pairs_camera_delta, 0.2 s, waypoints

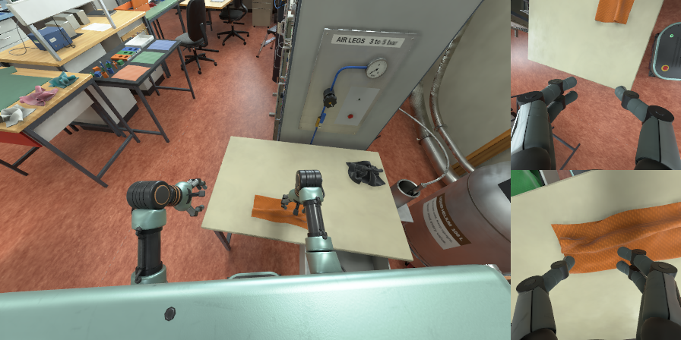R 174 167 772, 0 57 82, -94 -28 19, 62, tips 0 -40 146, 12 39 146, -12 39 146. L -201 101 648, 23 17 96, 4 98 -19, 55, tips 0 37 145, 12 -35 147, -12 -35 146. Base. Head -3 55. Camera 1588, 0 -57 -82

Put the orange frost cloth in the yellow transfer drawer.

R: position x=+0 y=+1 z=+0 grip=-1 thumb thumb_x=+0 thumb_y=+0 thumb_z=+0 index index_x=+0 index_y=+0 index_z=+0 middle middle_x=+0 middle_y=+0 middle_z=+0 | L: position x=+1 y=+0 z=+0 rotation rx=+0.0 ry=+0.0 rz=-0.3 grip=+1 thumb thumb_x=+0 thumb_y=+0 thumb_z=+0 index index_x=+0 index_y=+0 index_z=+0 middle middle_x=+0 middle_y=+0 middle_z=+0 | base forward=+0 left=+0 turn_left=+5.0 | head pan=-0.1 tilt=+0.0
